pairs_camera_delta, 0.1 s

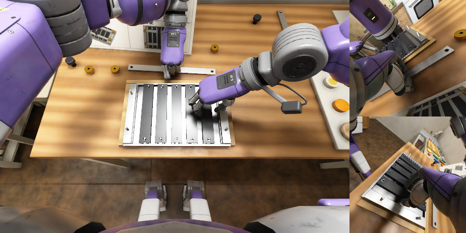R 93 -20 435, 0 36 93, -100 -1 1, 35, tips 14 23 125, 24 71 126, 7 74 126, -10 43 56. L -17 -151 529, 0 36 93, 6 -93 36, 9, tips 17 -30 106, 18 -63 108, 6 -45 63, -10 -42 56. Base. Head 0 69. Camera 435, 0 -36 -93

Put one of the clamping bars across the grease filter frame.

R: position x=+0 y=-3 z=-7 rotation rx=-0.1 ry=+0.0 rz=+0.0 grip=-1 thumb thumb_x=+0 thumb_y=+0 thumb_z=+0 index index_x=+0 index_y=+1 index_z=+0 middle middle_x=+0 middle_y=-3 middle_z=-1 ring ring_x=+0 ring_y=-2 ring_z=+6 | L: position x=+0 y=-1 z=-2 rotation rx=+0.0 ry=-0.1 rz=-0.1 grip=-9 thumb thumb_x=+1 thumb_y=-12 thumb_z=-5 index index_x=+2 index_y=+13 index_z=-6 middle middle_x=+0 middle_y=+0 middle_z=+0 ring ring_x=+0 ring_y=+0 ring_z=+0 | base forward=+0 left=+0 turn_left=+0.0
